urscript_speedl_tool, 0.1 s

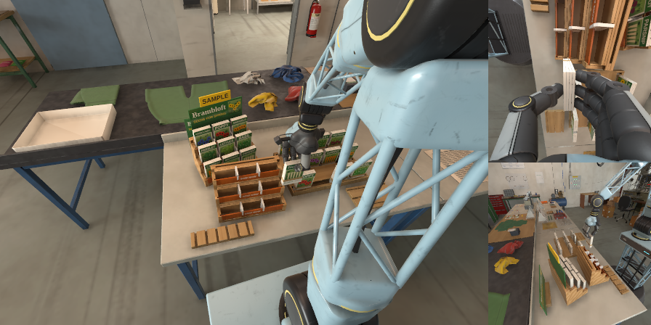R 191 593 557, -1 100 8, -21 -8 97, 15, tips 0 -22 176, 30 15 178, 0 16 178, -30 17 178. Base. Camera 859, 0 73 68, 100 0 0

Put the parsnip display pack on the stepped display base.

speedl(in_tool([0.198, -0.062, 0.081, 0.06, 0.01, 0.03]), a=5)
rq_move(254)
set_thumb([0.000, 0.000, 0.000])
set_index([0.000, 0.000, 0.000])
set_middle([0.000, 0.000, 0.000])
set_ring([0.000, 0.000, 0.000])
set_base([0.000, 0.000, 0.00])
